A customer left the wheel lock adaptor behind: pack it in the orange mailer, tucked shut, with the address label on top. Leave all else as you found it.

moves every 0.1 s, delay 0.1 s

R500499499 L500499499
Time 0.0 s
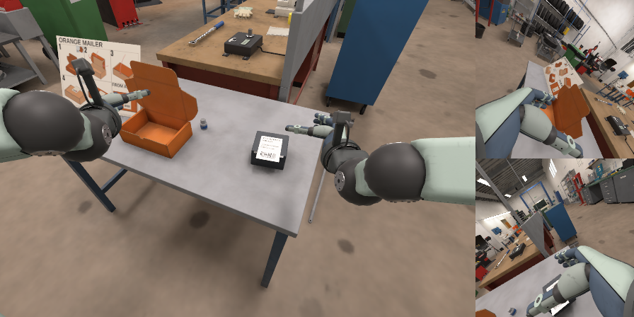C548 R536576347439523576579516559081t513490603i518589604m503590605r489590602e589525265 L440565354541518589589469466081t513510603i518411604m503411605r489410602e398529270

B502503501
B508510504
B516520509
R497501502 L497502502 B523529513
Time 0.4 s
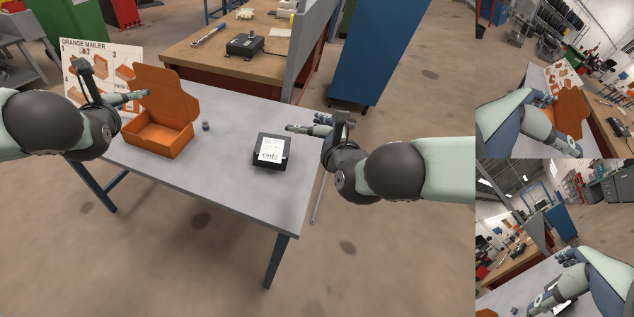C547 R536576348438522576579516559081t513490603i518589604m503590605r489590602e588525267 L440564355541518589589469466081t513510603i518411604m503411605r489410602e397529272

B529537516
B534543519
B537547521
B538549522
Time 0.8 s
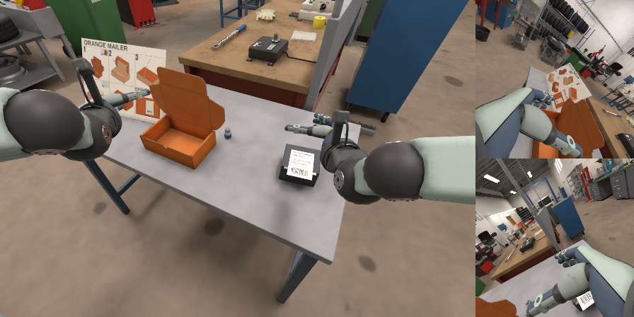C548 R536576347439523576579516559081t513490603i518589604m503590605r489590602e589525265 L440565355541518589589469466081t513510603i518411604m503411605r489410602e398529270

B537549522
B536546520
B533542518
B528536516
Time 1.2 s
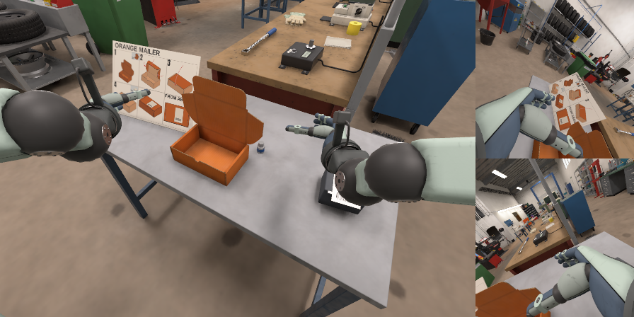C548 R536576347439523576579516559081t513490603i518589604m503590605r489590602e590524264 L441565354541518589588468466081t513510603i518411604m503411605r489410602e399529269

B522528513
B515519508
B507509504
hold
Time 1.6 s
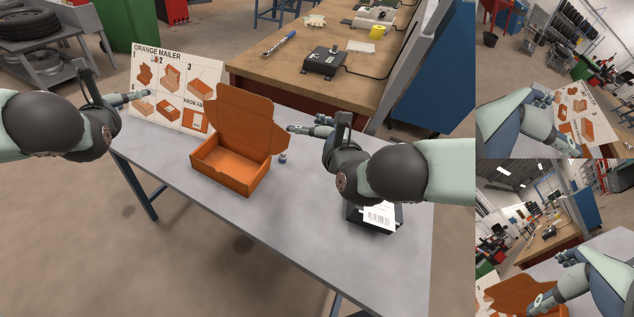C548 R537576346439523576579516559081t513490603i518589604m503590605r489590602e591524263 L441565354541518589588469466081t513510603i518411604m503411605r489410602e400528268

hold
hold
hold
hold
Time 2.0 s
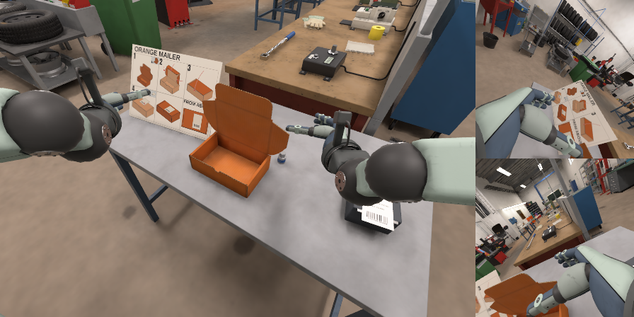C548 R536576347439523576579516559081t513490603i518589604m503590605r489590602e589525265 L440565354541518589589469466081t513510603i518411604m503411605r489410602e398529270

hold
L501499498
hold
hold
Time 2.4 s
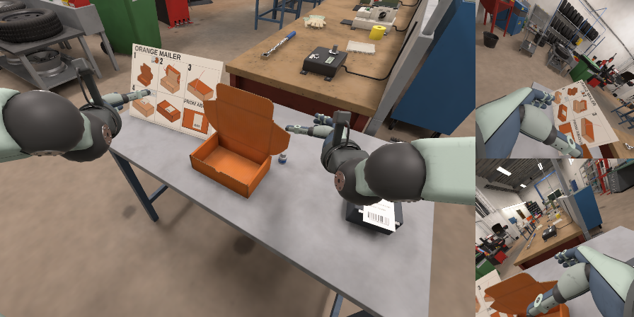C548 R536576347439523576579516559081t513490603i518589604m503590605r489590602e589525265 L440565354541518589589469466081t513510603i518411604m503411605r489410602e398529270

hold
R500502499 L500502499
R500508499e500509501 L500508499e500509501
R500516499e500518500 L501515499e500517501
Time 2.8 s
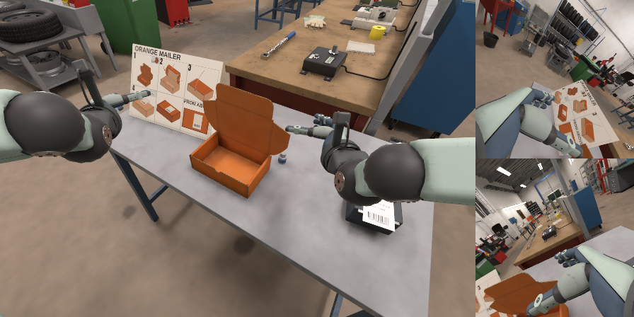C548 R536577347439523576579516559081t513490603i518589604m503590605r489590602e589525265 L440566354541518589589469466081t513510603i518411604m503411605r489410602e398529270

R500522499e500523501 L501521499e501522501
R501525499e500524503 L501525499e501522503
R501524498e500523503 L500525499e501522503
R500521498e500521501 L500521498e500521501
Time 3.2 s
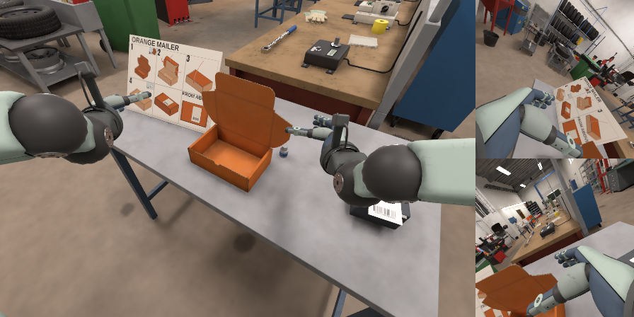C548 R536578347439523576579516559081t513490603i518589604m503590605r489590602e589525266 L440567355541518589589469466081t513510603i518411604m503411605r489410602e399529270

R500519499e500521501 L500519498e500521500
R500519499e500521501 L501519498e501520501
R500519499e501521501 L501518499e501520501
R500519499e501521501 L501519499e500520501
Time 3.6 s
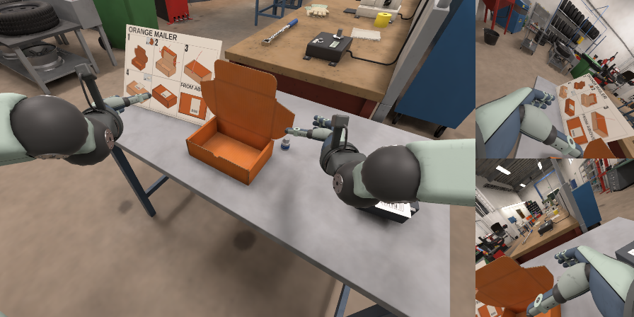C548 R536578347439523576579516559081t513490603i518589604m503590605r489590602e589525266 L441567354541518589589469466081t513510603i518411604m503411605r489410602e399529271

R501518499e501520500 L500518499e500520500
R501513498e501518497 L500513499e500519498
R500506498e501511497 L500505499e500512498
hold
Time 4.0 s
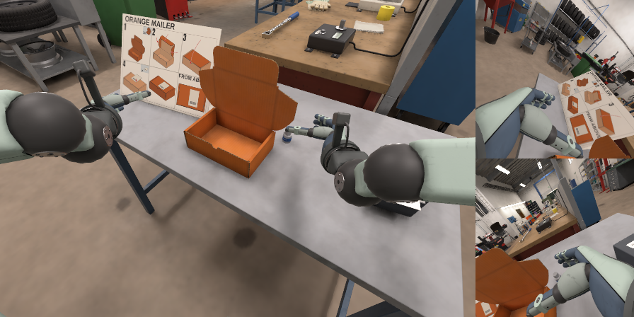C548 R536576347439523576579516559081t513490603i518589604m503590605r489590602e589524265 L440565354541518589589469466081t513510603i518411604m503411605r489410602e399529270

hold
hold
hold
R504504503500496497500t500501500i500499500m500499500r500499500
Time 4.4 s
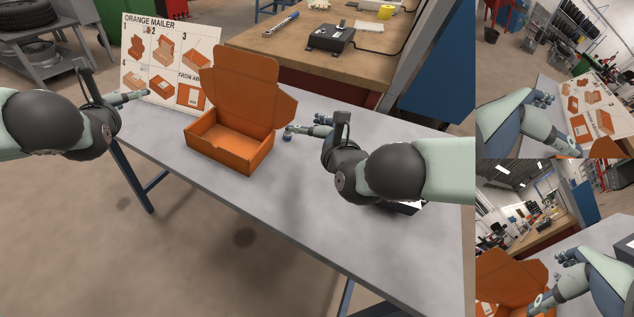C548 R536576347439523576579516559081t513490603i518589604m503590605r489590602e589525265 L440565355541518589589469466081t513510603i518411604m503411605r489410602e399529270

R507509507499492493500t500504501i500496501m500495500r500496500
R512512511499489491500t500507501i500493501m500492500r500492500
R513514514499487489500t500508501i500493501m500490500r500490500
R513514515500486489500t500506500i500494500m500495500r500495500
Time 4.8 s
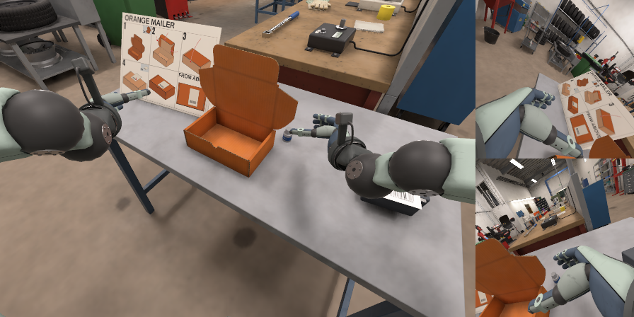C548 R540581352432533565571507571073t513496604i518582606m503582605r490582602e603535263 L440565355541518589589469466081t513510603i518411604m503411605r489410602e398529270

R513513516500485488500t500505500i500496500m500495500r500495500
R513514516500485488500t500501500i500501500m500499500
R512514517499485488500t500511501i500495501m500495500
R511514518499486488500t500502500i500499500m500499500
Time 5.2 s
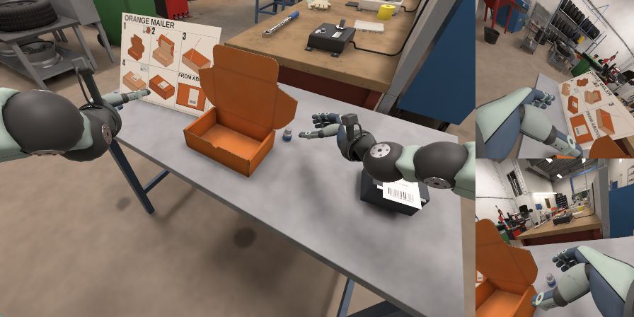C548 R546588359426546549553496585064t513502605i518579606m503578605r490577602e609543262 L440565355541518589589469466081t513510603i518411604m503411605r489410602e398529270

R510513518500486489500t500505500i500498500m500499500
R509514518499485489500t501514499i500493500m500495500
R507513519499485488500t500497500i500500499m500501500
R505513520499486488500m500501500
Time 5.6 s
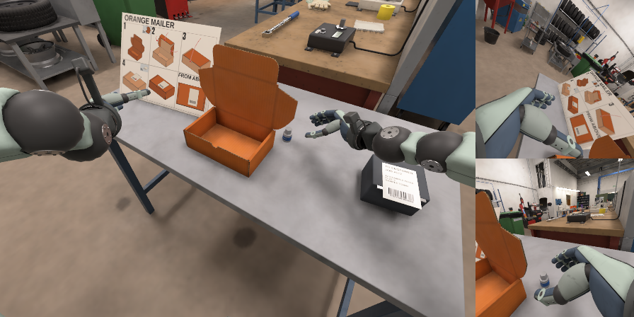C548 R550595367427560531531489594049t513512605i518573606m503574605r490577602e606546268 L440565354541518589589469466081t513510603i518411604m503411605r489410602e398529270

R503513520499486489500
R501513520499486489500i500501500
R499512520499487489500
R497511518499488490500
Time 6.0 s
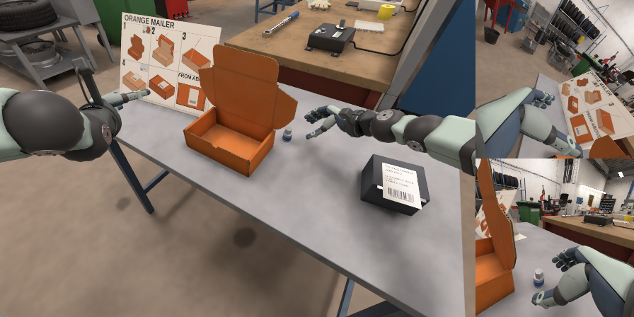C548 R550601376433573515508487599062t513502605i518577605m503576605r490577602e598548278 L440565354541518589589469466081t513510603i518411604m503411605r489410602e398529269

R495509515499490492500 L500500498
R495507512500493494500
R496504508500495495500
R498501504500497497500
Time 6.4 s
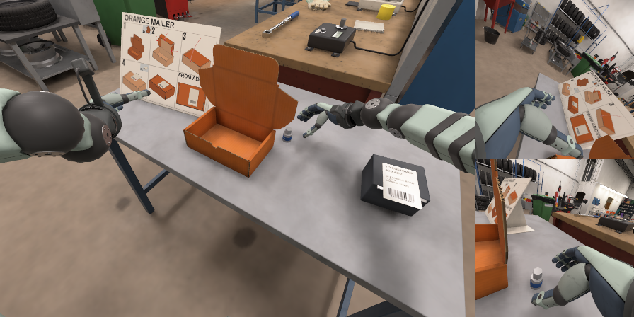C548 R548604381440580506494488599062t513502605i518576605m503576605r490577602e590551285 L440565354541518589589469466081t513510603i518411604m503411605r489410602e398529269

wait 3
L500499499
hold
R500499498
hold
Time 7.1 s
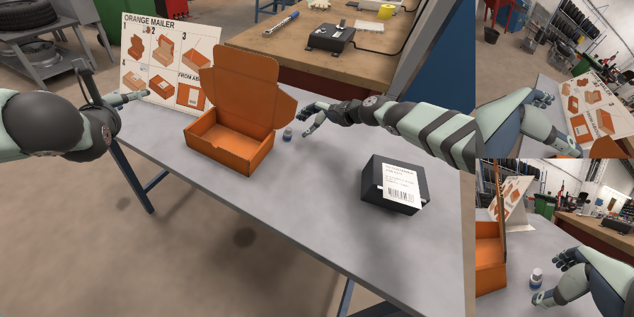C548 R548605382441580506493488599062t513502605i518576605m503576605r490577602e590551285 L440565354541518589589469466081t513510603i518411604m503411605r489410602e398529269

hold
hold
R496509505t500502500i500496500m500497500r500497500
R491518511t500505500i500492500m500493500r500493500
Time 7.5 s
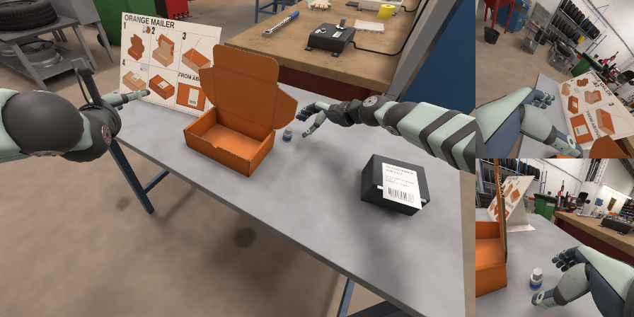C548 R548606383441580506493488599061t513502605i518576605m503576605r490577602e589552287 L440565354541518589589469466081t513510603i518411604m503411605r489410602e398529270

R487522511t500508500i500490500m500490500r500490500
R487521507t500510500i500489500m500489500r500489500
R488518503t500510500i500489500m500489500r500489500
R489513500t500509500i500489500m500489500r500489500
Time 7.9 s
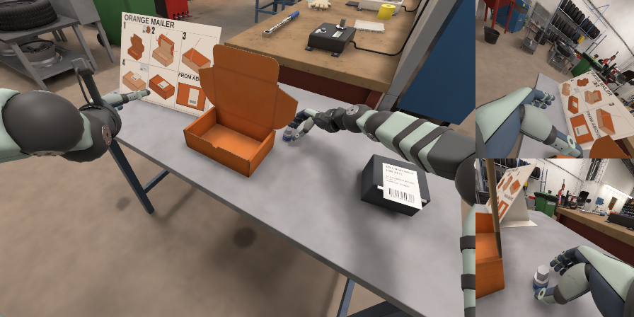C548 R542615387441580505493488599038t513512605i518562605m503563605r490564602e584559291 L440565354541518589589469466081t513510603i518411604m503411605r489410602e398529269

R494507499t500510500i500495500m500495500
Rt500510500i500495500m500495500r500495500
Rt500502499i500499500m500499500r500494500
Rt500507497i500493498m500498499
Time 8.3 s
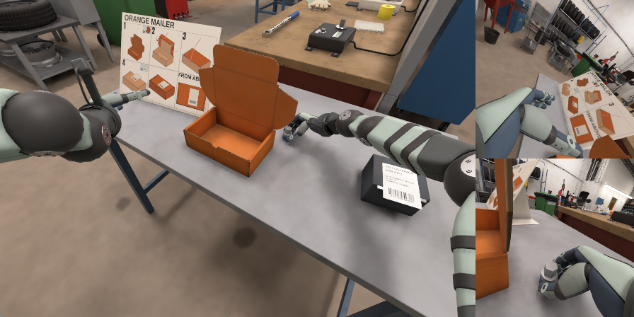C548 R540617387441580506493488599025t513519605i518558606m503557606r490555602e584560292 L440565354541518589589469466081t513510603i518411604m503411605r489410602e398529269

Rt501515495i500489496m500496498
Rt502519494i499488496m500495498
Rt502520494i499487496m500494498
Rr500498500
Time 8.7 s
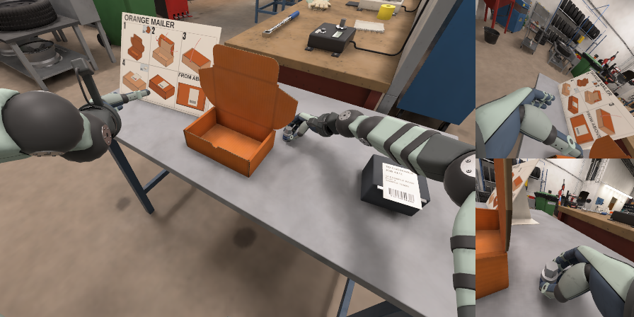C548 R540618387441580506493488599023t513521604i517556605m503555605r490551602e584560292 L440565354541518589589469466081t513510603i518411604m503411605r489410602e398529269

hold
Ri500486496
R501496499
R502484499
R504470497500501500500
R507460487500505501500
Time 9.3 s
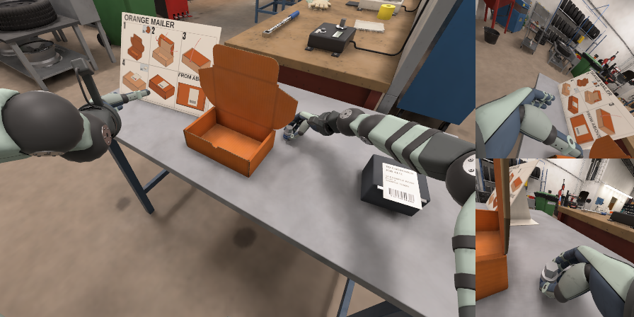C548 R541613387441580506494488599023t512521604i519556605m503555605r490550602e584556290 L440565354541518589589469466081t513510603i518411604m503411605r489410602e398529269

R511459477500510503500
R514465470500514504500
R515473466499516504500
R515477465499516504500
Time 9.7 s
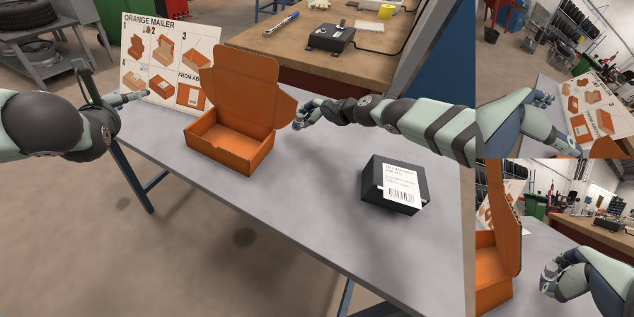C548 R546598377439577516511488599022t512521604i519556605m503555605r490550602e594541277 L440565354541518589589469466081t513510603i518411604m503411605r489410602e398529269

R514477465499516504500
R514477465499517504500
R515477466500517504500e515487466
R515477466500517504500
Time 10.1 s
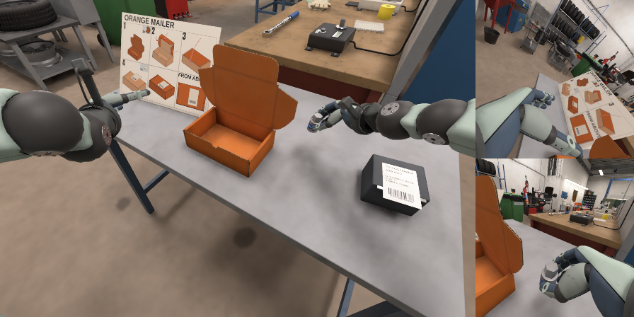C548 R553588363440573532538491592022t512521604i519556605m503556605r490550602e602533261 L440565354541518589589469466081t513510603i518411604m503411605r489410602e398529269

R514477466499517505500t504519495
R514478466499517504500
R514478467499516504500
R513479471499515504500e505496478
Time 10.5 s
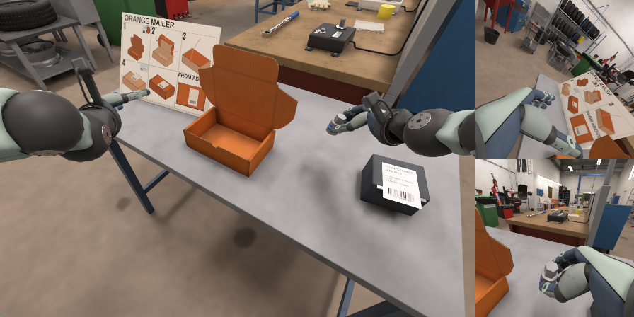C548 R560578348445569546561495579022t513521604i519556605m503555605r490550602e605527246 L440565354541518589589469466081t513510603i518411604m503411605r489410602e398529270

R511482475499513503500e508503486
R509487481499510502500e506504491
R507490486499508502500e504503495
R503494492e502502499
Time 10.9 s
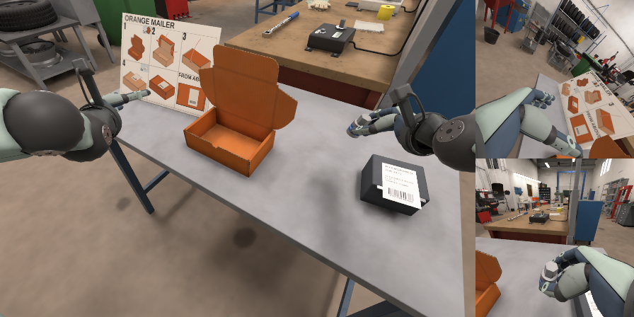C548 R564571339451567555574499567022t513520604i519556605m503555605r490550602e608529241 L440565355541518589589469466081t513510603i518411604m503411605r489410602e398529270

R501497497500501500500
hold
hold
hold
B500505496
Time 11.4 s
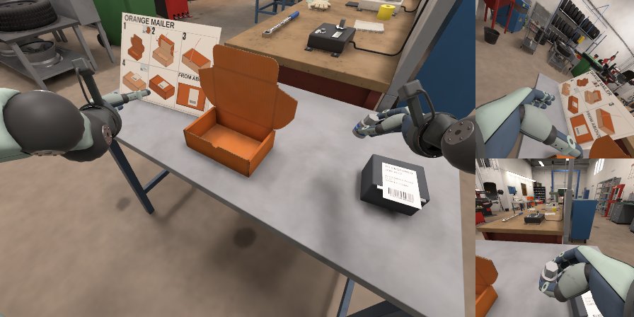C548 R565570338451567556576500566022t513520604i519556605m503555605r490550602e608529241 L440565354541518589589469466081t513510603i518411604m503411605r489410602e398529270

B499515489
B498526481
B498535475
B498544469
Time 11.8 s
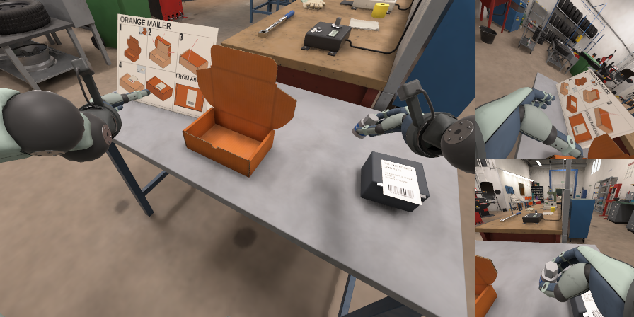C548 R564571338451567556575500566022t513521604i519556605m503555605r490550602e605529240 L440565354541518589589469466081t513510603i518411604m503411605r489410602e395529271

B498552463
B498557458
B498561454
B498565452
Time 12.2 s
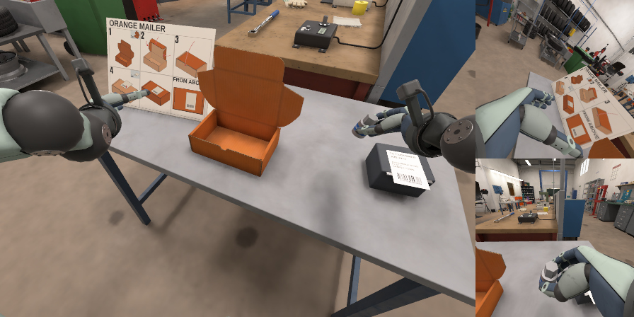C548 R565570338451567556575500566022t513521604i519556605m503555605r490550602e605529239 L440565355541518589589469466081t513510603i518411604m503411605r489410602e396529272

B498566452
Ri498486495 B498565453
B498562454
B498558457
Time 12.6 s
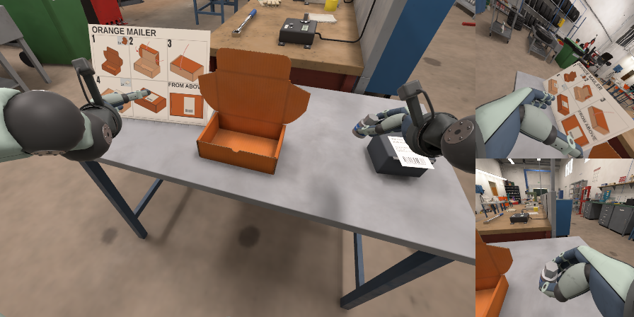C548 R565570338451567556575500566023t513520604i518556605m503555605r490550602e606529239 L441565355541518589589469466081t513510603i518411604m503411605r489410602e396529272

B498553461
B498546466
B498537473
B498527480
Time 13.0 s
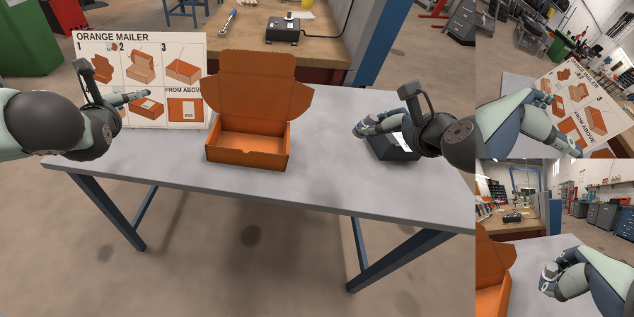C548 R565570338452567556575500566023t513520604i517556605m503555605r490550602e608529240 L441565355541518589588469466081t513510603i518411604m503411605r489410602e398529271

B499518487
hold
hold
hold
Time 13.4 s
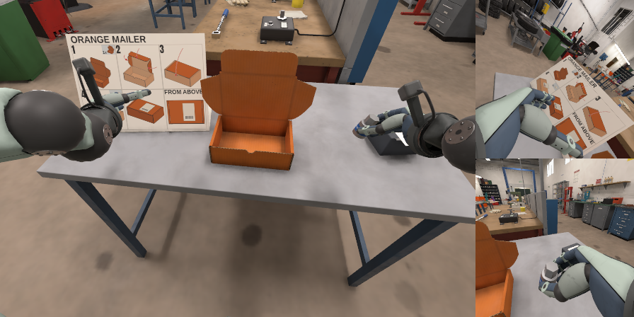C548 R565570338452567556575500566023t513520604i517556605m503555605r490550602e609529241 L441565355541518589589469466081t513510603i518411604m503411605r489410602e400529270

hold
hold
hold
hold
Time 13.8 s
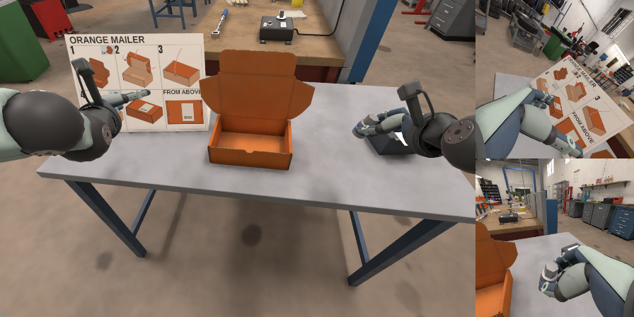C548 R565570338451567556575500566023t513520604i517556605m503555605r490550602e608529241 L440565354541518589589469466081t513510603i518411604m503411605r489410602e398529270

R500499499
hold
hold
R488503507500495499500t501519495m501495499e500504513 L503497503500502504500t500499500i500501500m500501500r500502500
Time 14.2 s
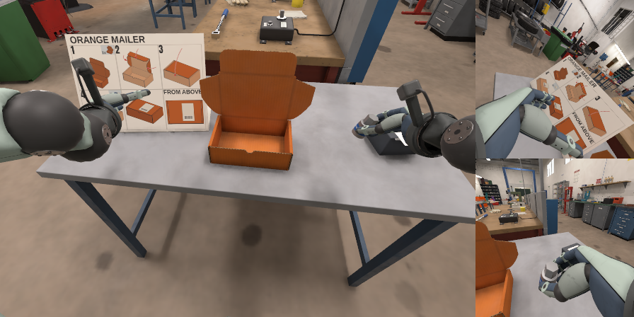C548 R565570338451567556575500566023t513520604i517556605m503555605r490550602e608529241 L440565354541518589589469466081t513510603i518411604m503411605r489410602e398529270

R476507515500490497500e497505524 L506495508500505508500t500496501i500504501m500505500r500505500
R468510522501488496500 L508494513499508511500t500492501i500508501m500508500r500508500
R463511525501486496500 L509492515499509513500t500490501i500510501m500510500r500510500
R460511526500484496500 L511490515499509514500t500489500i500510500m500511500r500510500
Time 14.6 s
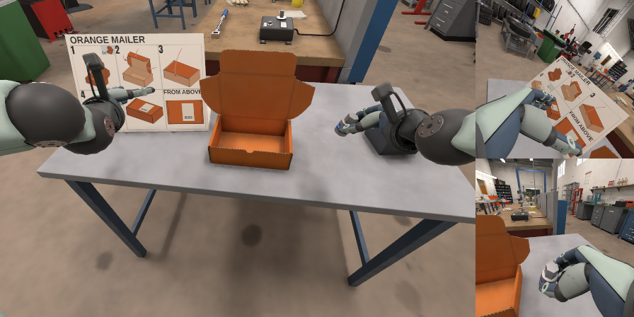C548 R553574345447569549565496576023t512520605i517555605m504555605r490550602e604530253 L443563359546525585589480458075t513504604i518418605m503417605r490417602e398530271

R460511526501484496500 L512490515499510514500t500489500i500510500m500511500r500511500
R461512526501484496500 L512491515499510514500t500489500i500510500m500511500r500511500
R460512526501484496500 L511491515499509514500t500489500i500511500m500511500r500511500
R460512527501484496500 L512490515499510515500t500490500i500504500m500502500r500505500
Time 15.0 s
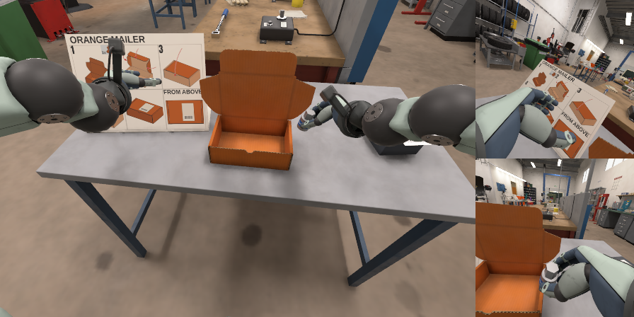C548 R535580357441573535544492590023t512520605i517555605m504555605r490550602e595531267 L449560366551537578584498446048t513491605i518430606m503430605r490430602e400529273

R461512527501484496500 L512490515499510515500t500501500m500501500r500501500
R461511527501484496500 L512491515499509514500t500501500i500502500m500502500r500502500
R461511526500484496500 L513491515499509514500t500496499i500504499m500502499
R464510523500486496500 L513491515499510514500t501479496i500512498m500506499
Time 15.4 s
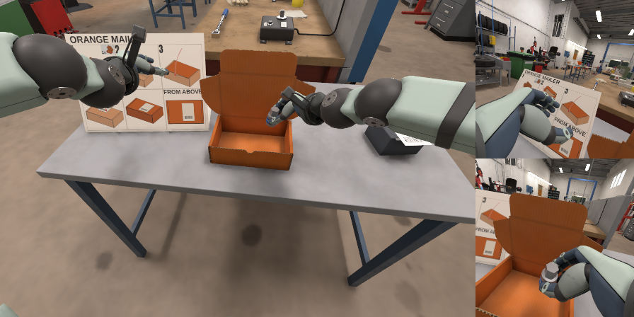C548 R518586369440577521520489597023t512520605i517555605m504555605r490550602e582535281 L454557373551550570574515435041t513487605i518435606m503434605r490435602e404527275

R470508520501488497500 L513490515499510514500t500498500i500501500m500502500
R477506516501490498500 L512490515500510514500
R484505511501493498500 L513490515500510515500
R491502505 L514490515499509515500
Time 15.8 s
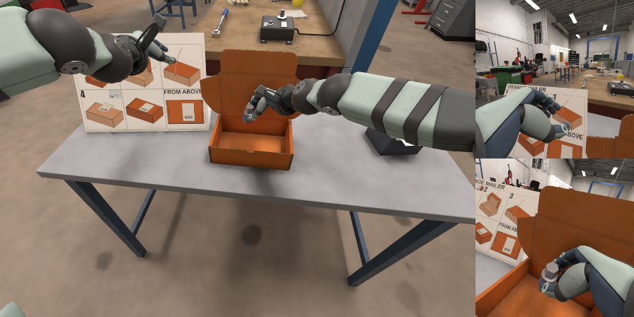C548 R505590377441580510502488599023t512520605i517555605m504555605r490550602e571540289 L459553380549562561559529424032t513482604i518438605m503437605r490436602e410525278

R498499501500499500500 L514491514499509514500t500502500
Rt503520494 L512492512500508512500
L509493510500506510500
L507494507500505507500
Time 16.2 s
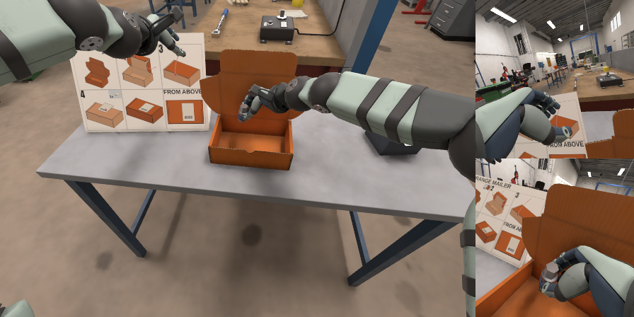C548 R503591378441580509499488599023t512520605i517555605m504555605r490550602e570541289 L464550387543572554542538417035t513485604i518437605m503437605r490436602e417523282

L506496504500504505500
L503497502500502503500
hold
hold
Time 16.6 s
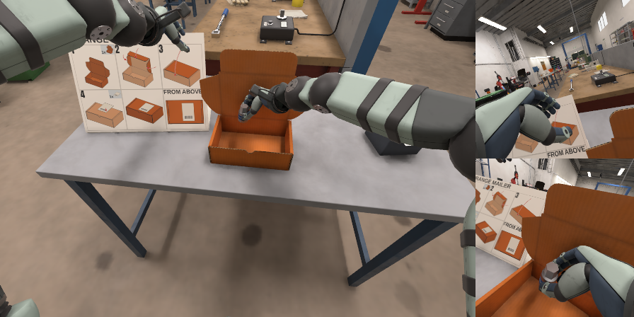C548 R503591378441580509500488599023t512520604i517555605m504555605r490550602e570541289 L466549389540575552535540415035t513485604i518437605m503437605r490436602e420523283

hold
hold
hold
L501499497
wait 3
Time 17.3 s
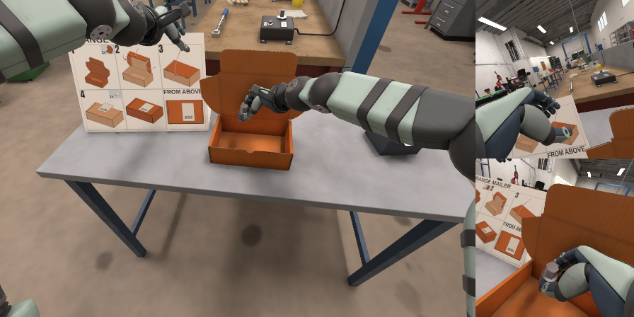C548 R503591378441580509500488599023t512520604i517555605m504555605r490550602e570541289 L466549389540575552535540415035t513485604i518437605m503437605r490436602e419523283

R501513499
R501529498
R501538498
R501539499
